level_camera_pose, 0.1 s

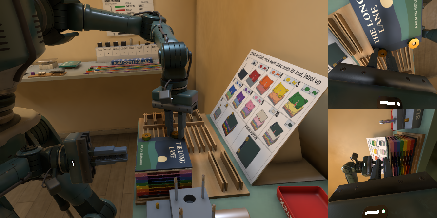R -112 313 481, 100 -1 7, 1 99 -11, 8. L 18 315 583, 0 100 0, -87 0 49, 22. Base. Camera 421, -2 39 92, 100 5 0
R472578370600499507501599489008 L505579396500600500413500549022 B500500500

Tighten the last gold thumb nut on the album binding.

R472578370600499507501599489009 L504579395500600499422501563000
